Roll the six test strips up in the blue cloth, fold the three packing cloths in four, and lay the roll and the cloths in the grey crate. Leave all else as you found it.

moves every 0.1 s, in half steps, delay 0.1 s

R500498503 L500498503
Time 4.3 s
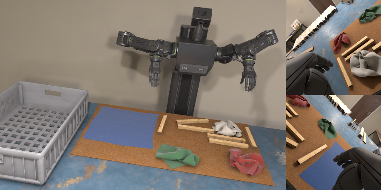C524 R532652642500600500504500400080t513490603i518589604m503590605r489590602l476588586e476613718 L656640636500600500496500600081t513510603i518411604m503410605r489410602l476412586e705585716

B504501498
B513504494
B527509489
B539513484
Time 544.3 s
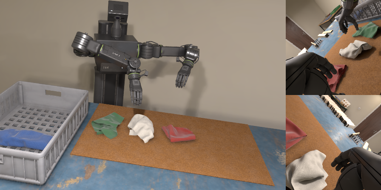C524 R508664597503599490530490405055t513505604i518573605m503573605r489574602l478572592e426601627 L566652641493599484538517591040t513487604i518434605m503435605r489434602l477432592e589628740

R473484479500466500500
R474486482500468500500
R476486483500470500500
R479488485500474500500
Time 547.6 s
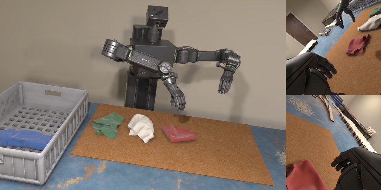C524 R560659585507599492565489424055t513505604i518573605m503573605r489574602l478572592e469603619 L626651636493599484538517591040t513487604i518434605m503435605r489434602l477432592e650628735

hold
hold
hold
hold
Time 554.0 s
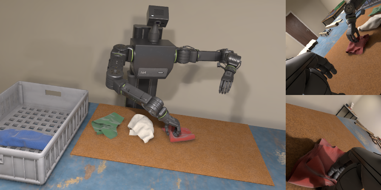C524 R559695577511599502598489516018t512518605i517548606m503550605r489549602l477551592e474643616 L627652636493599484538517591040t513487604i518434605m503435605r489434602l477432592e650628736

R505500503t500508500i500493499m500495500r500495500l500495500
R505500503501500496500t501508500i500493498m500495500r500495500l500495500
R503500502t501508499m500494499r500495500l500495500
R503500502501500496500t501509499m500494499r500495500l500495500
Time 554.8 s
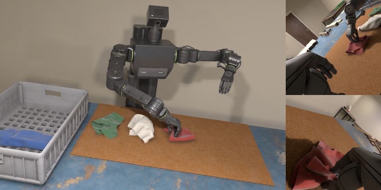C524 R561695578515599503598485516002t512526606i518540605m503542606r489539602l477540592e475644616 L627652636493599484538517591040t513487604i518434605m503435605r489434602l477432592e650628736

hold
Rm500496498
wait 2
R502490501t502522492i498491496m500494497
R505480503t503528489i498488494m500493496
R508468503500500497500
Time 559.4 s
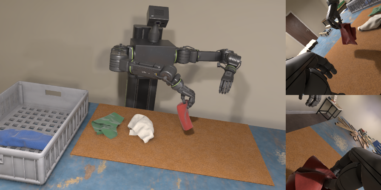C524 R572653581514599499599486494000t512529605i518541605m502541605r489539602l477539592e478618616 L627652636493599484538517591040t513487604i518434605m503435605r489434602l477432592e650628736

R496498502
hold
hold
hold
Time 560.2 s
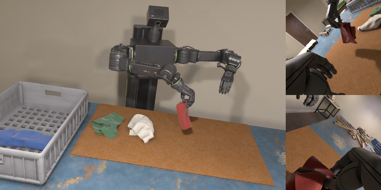C524 R572653581514599499599486492000t512529605i518541605m502541605r489539602l477539592e477618616 L627652636493599484538517591040t513487604i518434605m503435605r489434602l477432592e650628736

hold
hold
hold
hold
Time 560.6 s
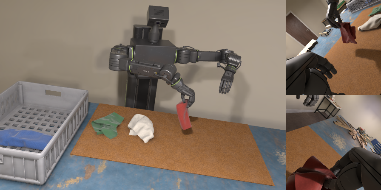C524 R572653581514599499599486492000t512529605i518541605m502541605r489539602l477539592e477618616 L627652636493599484538517591040t513487604i518434605m503435605r489434602l477432592e650628736

hold
hold
hold
hold
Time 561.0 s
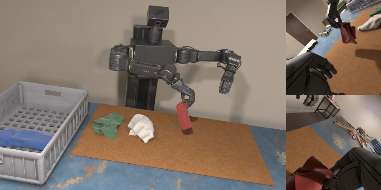C524 R572653581514599499599486492000t512529605i518541605m502541605r489539602l477539592e477618616 L627652636493599484538517591040t513487604i518434605m503435605r489434602l477432592e650628736

hold
hold
hold
hold
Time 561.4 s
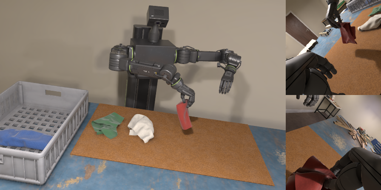C524 R572653581514599499599486492000t512529605i518541605m502541605r489539602l477539592e477618616 L627652636493599484538517591040t513487604i518434605m503435605r489434602l477432592e650628736

R488492499500504500500
R477484498498510499500e479480502
R459470493500518497500
R444458490500524497500
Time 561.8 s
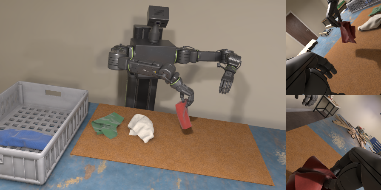C524 R570651580514599498598486489000t512529605i518541605m502541605r489539602l477539592e476617616 L627652636493599484538517591040t513487604i518434605m503435605r489434602l477432592e650628736

R430448488501530498500
R422444486498532499500
R419442487498534499500
R418440484498534499500e433454526
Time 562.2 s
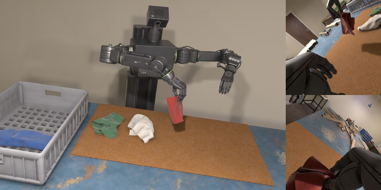C524 R559643578515599495595485472000t512529605i518541605m502541605r489539602l477539592e465610618 L627652636493599484538517591040t513487604i518434605m503435605r489434602l477432592e650628736

R418440484501536498500
R418440484501536498500
R417444485501536498500
R414446486498534499500
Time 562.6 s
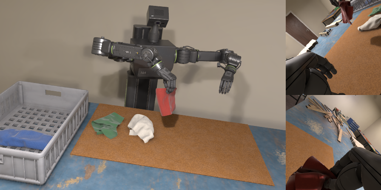C524 R545633575515599492587484453000t512529605i518541605m502541605r489539602l477539592e453603622 L627652636493599484538517591040t513487604i518434605m503435605r489434602l477432592e650628736

R412452486498534499500e444474534
R409460490498534499500e443476536
R405470492498534499500
R403478492498534499500
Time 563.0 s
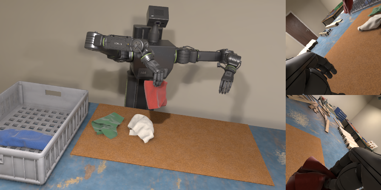C524 R530625572514598489575482436000t512529605i518541605m502541605r489539602l477539592e443598628 L627652636493599484538517591040t513487604i518434605m503435605r489434602l477432592e650628736

R400486496498534499500
R399492494500534500500
R399494497499534502500e443506538
R399494497497532500500e448506539
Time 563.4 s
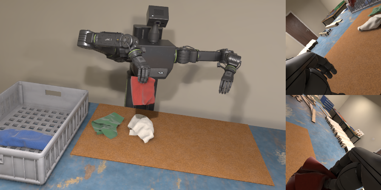C524 R513623571512598485560481423000t513529605i518541605m502541605r489539602l477539592e432598634 L627652636493599484538517591040t513487604i518434605m503435605r489434602l477432592e650628736

R399494497497532500500
R399494497498532499500
R399494497500532500500
R399494497500532500500
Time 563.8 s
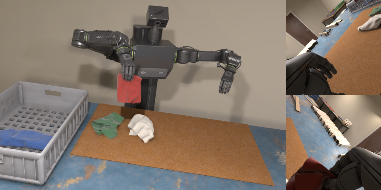C524 R495622570509598482544480413000t512529605i518541605m502541605r489539602l477539592e423600641 L627652636493599484538517591040t513487604i518434605m503435605r489434602l477432592e650628735

R400494496499534502500
R400494496497534500500
R404494498497532500500
R406494497498530499500e472518529
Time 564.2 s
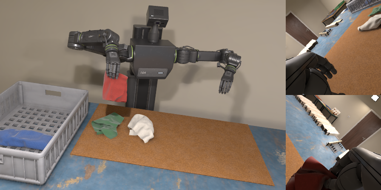C524 R478621569506598480526479406000t512529605i518541605m502541605r489539602l477539592e415605647 L627652636493599484538517591040t513487604i518434605m503435605r489434602l477432592e650628735

R415494499500528500500
R423496497500526500500
R438496498499522502500
R448496497499518502500
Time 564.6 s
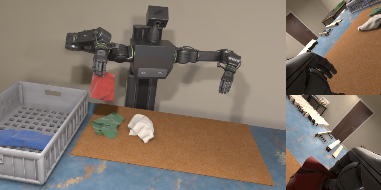C524 R464621568503598479510478403000t512529605i518541605m502541605r489539602l477539592e411608652 L626652636493599484538517591040t513487604i518434605m503435605r489434602l477432592e650628735

R461496499499512502500
R472498502500508500500
R483498503500506500500
hold
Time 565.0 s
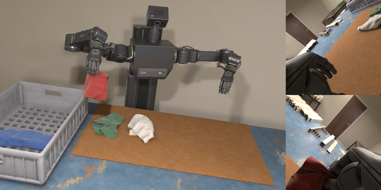C524 R457620568501598478503478403000t512529605i518541605m502541605r489539602l477539592e409610653 L626652636493599484538517591040t513487604i518434605m503435605r489434602l477432592e650628735

hold
hold
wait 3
R502500501
hold
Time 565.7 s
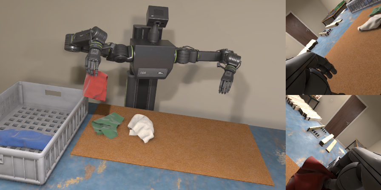C524 R457620568500598478502478402000t512529605i518541605m502541605r489539602l477539592e409611654 L626652636493599484538517591040t513487604i518434605m503435605r489434602l477432592e650628735

hold
R500498503
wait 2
B499497500
B496489500
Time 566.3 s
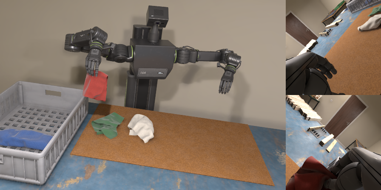C524 R457620568500598478502478402000t512529605i518541605m502541605r489539602l477539592e409610653 L626652636493599484538517591040t513487604i518434605m503435605r489434602l477432592e650628735

B492478500
R490500503498500499500 B488466500
B484455500
B481447500
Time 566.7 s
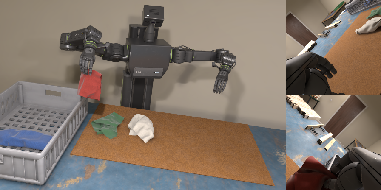C524 R447620569500597478502478403000t512529605i518541605m502541605r489539602l477539592e400611654 L616652637493598484538517591040t513487604i518434605m503435605r489434602l477432592e641628736

B479441500
B478437500
B477435500
B477437500
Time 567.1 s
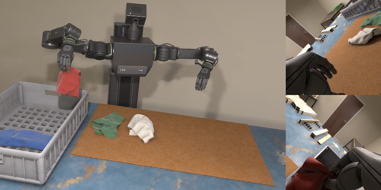C524 R420620571500597477502477403000t512529605i518541605m502541605r489539602l477539592e376611656 L590652639493599484538517591040t513487604i518434605m503435605r489434602l477432592e617628738

B479441500
B481447500
B484455500
B488465500
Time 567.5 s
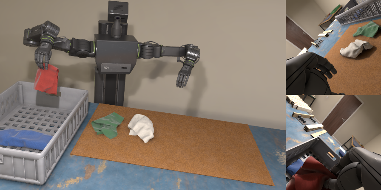C524 R394621573501597478502477403000t512529605i518541605m502541605r489539602l477539592e350611658 L564651641493599484538517591040t513487604i518434605m503435605r489434602l477432592e591628740

B492477500
B496489500
hold
hold
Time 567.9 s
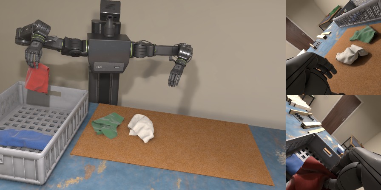C524 R386621573501597478502478403000t512529605i518541605m502541605r489539602l477539592e338610658 L555651641493599484538517591040t513487604i518434605m503435605r489434602l477432592e579628740

hold
hold
hold
hold
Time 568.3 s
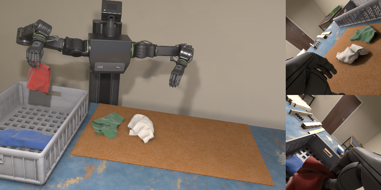C524 R387620573501597477502477403000t512529605i518541605m502541605r489539602l477539592e339611659 L556652641493599484538517591040t513487604i518434605m503435605r489434602l477432592e579628740

hold
hold
hold
hold
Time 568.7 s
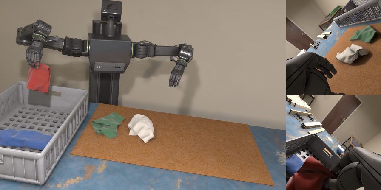C524 R387620573501597477502477403000t512529605i518541605m502541605r489539602l477539592e338611659 L556652641493599484538517591040t513487604i518434605m503435605r489434602l477432592e579628740

R489506505500502500500
R480514508503502500500
R466526513504504501500
R456534518506506499500
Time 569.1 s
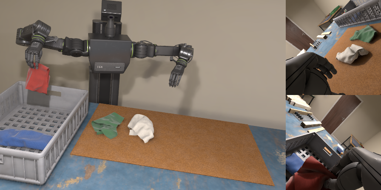C524 R385622574500598478501478402000t512529605i518541605m502541605r489539602l477539592e338612659 L556652641493599484538517591040t513487604i518434605m503435605r489434602l477432592e579628740

R449538520506508499500
R446540521507508500500
R446542521507508500500
R446544521507508500500
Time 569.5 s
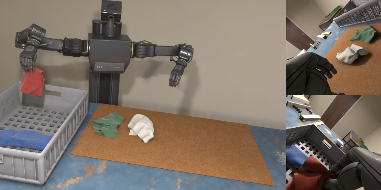C524 R376629577500598482497482402000t512529605i518541605m502541605r489539602l477539592e334618663 L556652641493599484538517591040t513487604i518434605m503435605r489434602l477432592e579628740

R452546520507508500500
R458552522510506500500
R471558524512504501500
R481562523514504500500
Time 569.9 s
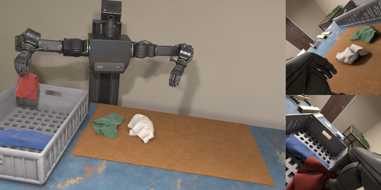C524 R368637580499599487493487401000t512529605i518541605m502541605r489539602l477539592e331624668 L556652641493599484538517591040t513487604i518434605m503435605r489434602l477432592e579628740

R491564523514502500500
R498566520516500499500
R501566520516500499500
R501568516517500497500
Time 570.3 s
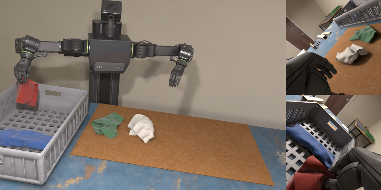C524 R367649584499600495492495400000t512529605i518541605m502541605r489539602l477539592e330628671 L556652641493599484538517591040t513487604i518434605m503435605r489434602l477432592e579628740

R501568508518500498500
R500568497521500498500
R498564482526500498500
R497560466528500498500
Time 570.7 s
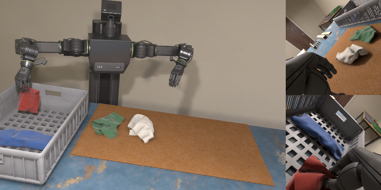C524 R367661585501600507492507401000t512529605i518541605m502541605r489539602l477539592e330629670 L556652641493599484538517591040t513487604i518434605m503435605r489434602l477432592e579628740

R496552453528500498500e533452435
R497546446526500498500e540454430
R495540445523502499500e544462431
R495538448518500498500
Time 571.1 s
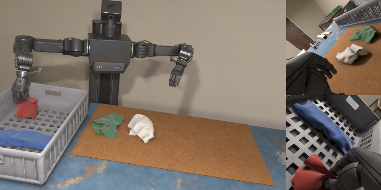C524 R366670578502597524493524403000t512529605i518541605m502541605r489539602l477539592e335622661 L556652641493599484538517591040t513487604i518434605m503435605r489434602l477432592e579628740

R496534453513500499500
R497530459510500500500
R498522469507500500500
R498514479
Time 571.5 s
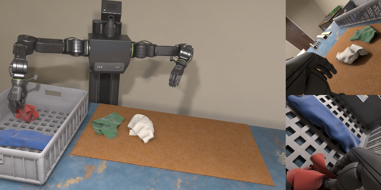C524 R365676570503595533493533406000t512529605i518541605m502541605r489539602l477539592e342619650 L556652641493599484538517591040t513487604i518434605m503435605r489434602l477432592e579628740

R498508489
R500502497500500500500
hold
hold
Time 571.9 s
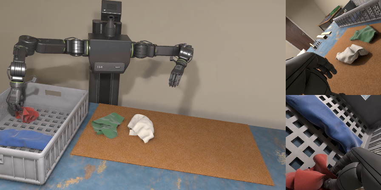C524 R365678567503594534493534406000t512529605i518541605m502541605r489539602l477539592e345619647 L556652641493599484538517591040t513487604i518434605m503435605r489434602l477432592e579628741

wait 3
R500490507497500500500
R501478513494500501500
R501464520490500500500
R502454526487500501500
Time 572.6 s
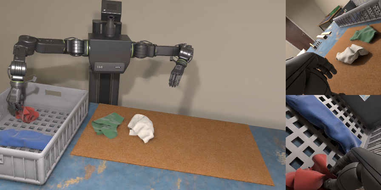C524 R365677568502594533493533406000t512529605i518541605m502541605r489539602l477539592e344619648 L556652641493599484538517591040t513487604i518434605m503435605r489434602l477432592e579628741

R502450528487500501500
R502448531487500501500
R503450534487502501500
R502454538487500501500
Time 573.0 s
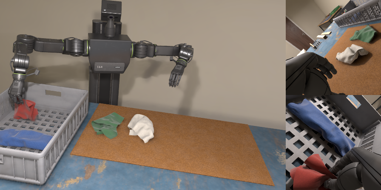C524 R366669572502597525493525404000t512529605i518541605m502541605r489539602l477539592e339619654 L556652641493599484538517591040t513487604i518434605m503435605r489434602l477432592e579628741

R503460544487500501500
R503466548487500501500
R503472551490500500500
R503478554493500500500
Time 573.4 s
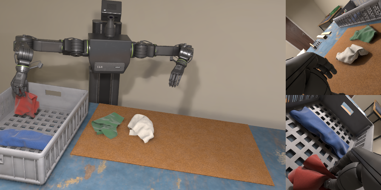C524 R366662579501598517492517402000t512529605i518541605m502541605r489539602l477539592e334623662 L556652641493599484538517591040t513487604i518434605m503435605r489434602l477432592e579628740

R504484557494500501500
R504490557494500501500
R505492552496500499500
R504494547496500499500e489516534 Le501502498
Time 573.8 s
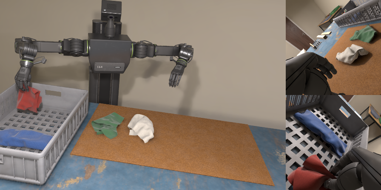C524 R367659588500599512492512401000t512529605i518541605m502541605r489539602l477539592e331628669 L556652641493599484538517591040t513487604i518434605m503435605r489434602l477432592e579628740

R502494536e492506526
R500496527e492500519
Re496498509
R500498507
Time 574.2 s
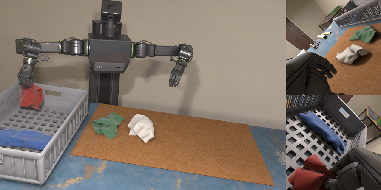C524 R367658594501599510492510401000t512529605i518541605m502541605r489539602l477539592e329630675 L556652641493599484538517591040t513487604i518434605m503435605r489434602l477432592e579628740

hold
hold
hold
hold
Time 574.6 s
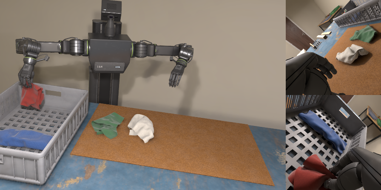C524 R367658595501599510492511401000t512529605i518541605m502541605r489539602l477539592e329630675 L556652641493599484538517591040t513487604i518434605m503435605r489434602l477432592e579628740

hold
hold
hold
hold
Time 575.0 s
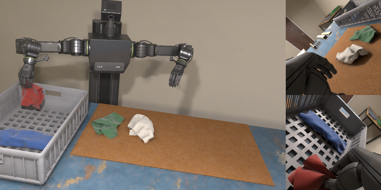C524 R367658595501599511492511401000t512529605i518541605m502541605r489539602l477539592e329630675 L556652641493599484538517591040t513487604i518434605m503435605r489434602l477432592e579628740

hold
hold
hold
hold
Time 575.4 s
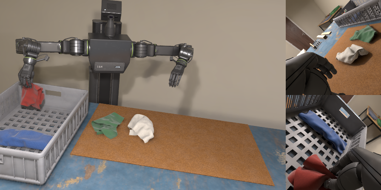C524 R367658595501599511492511401000t512529605i518541605m502541605r489539602l477539592e329630675 L556652641493599484538517591040t513487604i518434605m503435605r489434602l477432592e579628740

hold
hold
R500508497
R499520492
